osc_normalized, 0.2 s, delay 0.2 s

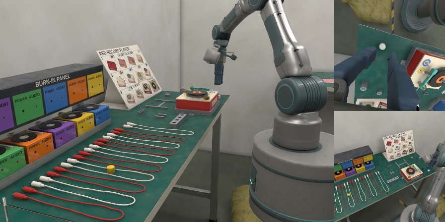R 353 -457 86, 2 15 -99, 9 99 15, 33. Base. Camera 205 1051 382, 26 -92 -29, -96 -27 -1

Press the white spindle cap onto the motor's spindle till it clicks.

[-0.001, -0.001, -0.064, 0.000, 0.000, 0.000, 0.26, 0.000, 0.000, 0.000]
